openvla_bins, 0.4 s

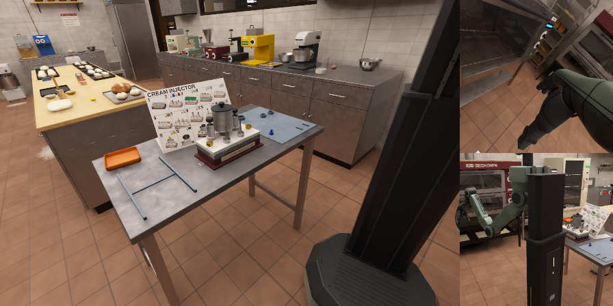R 324 264 100, 6 85 53, -57 46 -67, 115, tips 19 -13 148, 27 125 149, 5 126 150, -16 126 145. Base. Camera 535, -6 -85 -53

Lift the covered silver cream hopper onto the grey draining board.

128 128 128 128 128 128 255 128 128 128 128 128 128 128 128 128 128 128 128 133 128 125
